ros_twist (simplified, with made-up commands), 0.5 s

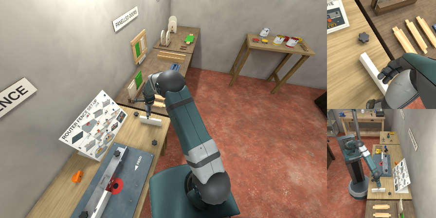R 579 178 157, -52 12 -85, 84 -12 -53, 47, tips 15 16 124, 21 78 125, 4 78 125. Base. Camera 15 160 925, 62 -11 -78, -17 -99 0

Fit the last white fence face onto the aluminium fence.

twist: {linear: {x: 0.059, y: -0.020, z: -0.070}, angular: {x: -0.08, y: 0.28, z: -0.39}}
gripper: {position: 0.048}
thumb: {thumb_x: 0.000, thumb_y: 0.000, thumb_z: 0.000}
index: {index_x: 0.000, index_y: 0.000, index_z: 0.000}
middle: {middle_x: 0.000, middle_y: 0.000, middle_z: 0.000}
cmd_vel: {linear: {x: 0.000, y: 0.000}, angular: {z: 0.000}}
